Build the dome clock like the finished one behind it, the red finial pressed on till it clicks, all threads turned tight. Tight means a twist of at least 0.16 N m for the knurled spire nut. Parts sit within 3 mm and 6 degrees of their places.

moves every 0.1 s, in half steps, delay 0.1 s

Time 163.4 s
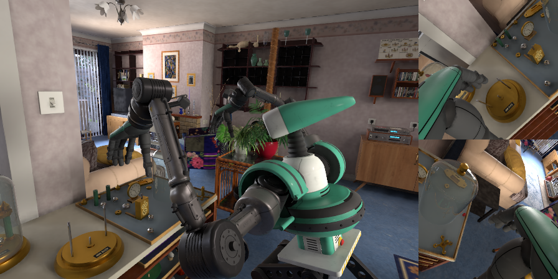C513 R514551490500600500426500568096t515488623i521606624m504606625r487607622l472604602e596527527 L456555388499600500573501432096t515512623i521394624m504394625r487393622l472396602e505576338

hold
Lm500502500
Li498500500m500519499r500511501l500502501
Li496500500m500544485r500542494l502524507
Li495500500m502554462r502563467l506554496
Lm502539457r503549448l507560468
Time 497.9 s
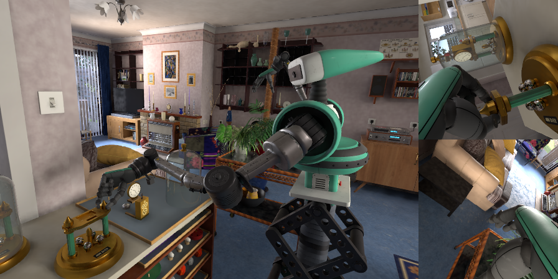C513 R579505601500600500414500550096t515488623i521606624m504606625r487607622l472604602e645528585 L420598413489550414599501488005t516467623i515439625m507455563r490458556l478458551e514572397

L505496504502538501500
L504496506502538501500
L504496506500536500500
L503496508500532500500t502469486r500499500
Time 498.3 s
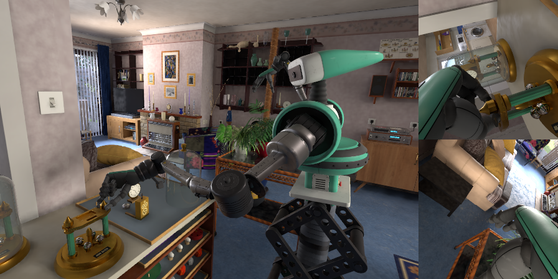C513 R579505601500600500414500550096t515488623i521606624m504606625r487607622l472604602e644529585 L420598413467550420593501462005t517466623i515438625m507455562r490457556l478458551e519570383

L503496508502526501500
L503496510502516501500
L503496510
hold
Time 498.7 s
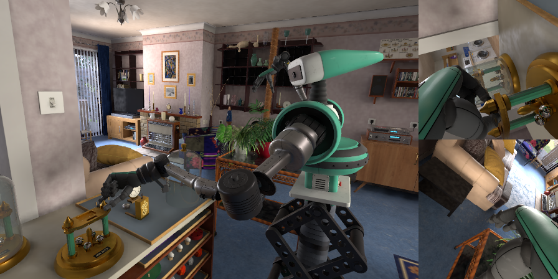C513 R579505601500600500414500550096t515488623i521606624m504606625r487607622l472604602e644529585 L420598413454550427585501447005t517466623i515438625m507455562r490457556l478458551e522566375

hold
Lt500483494i503518493
Lt500499500i500500501
Lt500501500i500499500
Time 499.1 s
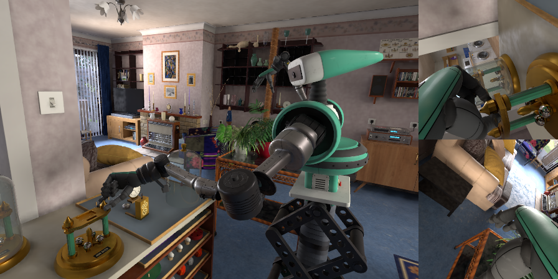C513 R579505601500600500414500551096t515488623i521606624m504606625r487607622l472604602e644529585 L420598413454550427585501447005t517466623i515437625m507455562r490457556l478458551e522566375

Lt500501500i500499500
Lt500500499i500498499
Lt500500499
Lt500505500i500495500m500501504r500502503l500501503
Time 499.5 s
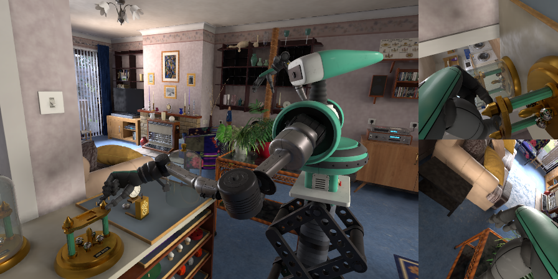C513 R579505601500600500414500551096t515488623i521606624m504606625r487607622l472604602e645529585 L421597415453550428584501446011t516471624i515435625m507455562r490457556l478458551e522566375

Lt499506500m500501506r500501503
Lm499500506r500502506l501502506
Lt499502501m499500506r500501504l500501504
Lm500500502l500500503
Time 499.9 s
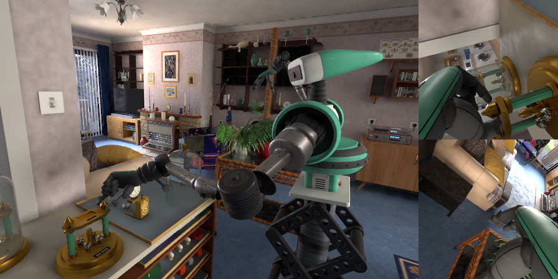C513 R579505601500600500414500551096t515488623i521606624m504606625r487607622l472604602e644529585 L420597414453551428584502446018t516476624i515431625m507456568r490458560l478460554e522566375

Lm500500502r500500502l500500502
Lm500500502r500500502
Lr500500502
Lm500500502r500500502l501500501
L500490500m500500502
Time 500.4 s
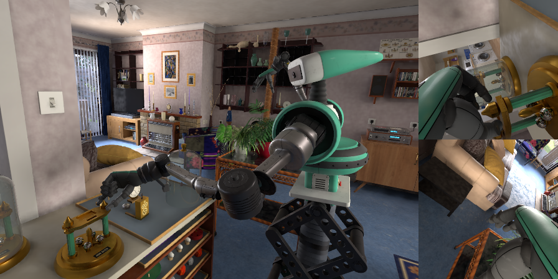C513 R579505601500600500414500551096t515488623i521606624m504606625r487607622l472604602e644529585 L421597414453550428584502446018t515477625i515430625m506457572r490459564l478460558e522566375

L500474500
L498460499503498499500r500501501
L498452499506494496500
L499456497514488492500
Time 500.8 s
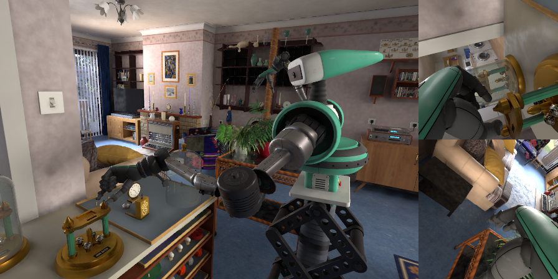C513 R579505601500600500414500551096t515488623i521606624m504606625r487607622l472604602e644529585 L420591414454552428585501447018t515477625i515430625m506457574r490460566l479460559e522564375

L497468497521482489500
L491478494525478486500
L488484491527478487500
L487488489528476489500
